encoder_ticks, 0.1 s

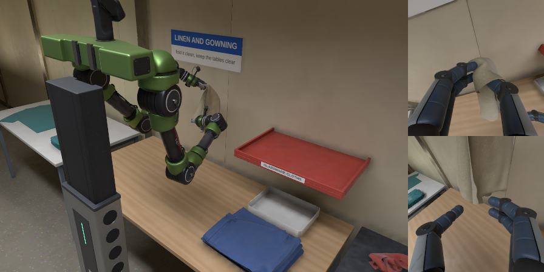R joints -9 12 103 71 -83 50, 621 41 432, 66 62 -42, 64 -76 -12, 44, tips 0 -31 145, 12 30 147, -12 30 147. L joints -2 34 111 40 -98 69, 730 123 605, 88 -8 -47, -25 -92 -30, 0, tips 0 7 146, 12 -6 147, -12 -4 147. Torso joints 804. Base. Camera -600 -1007 1107, 69 58 -43, 65 -76 1
1946,2182,3224,2858,1103,2615,44,0,-31,145,12,30,147,-12,30,147,2028,2432,3312,2506,929,2828,0,0,7,146,12,-6,147,-12,-4,147,804,0,0,2048

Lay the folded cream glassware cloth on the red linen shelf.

1954,2217,3194,2889,1042,2594,45,0,-31,145,12,30,147,-12,30,147,2028,2432,3314,2506,928,2828,1,0,-23,127,12,17,134,-12,20,133,804,0,0,2048
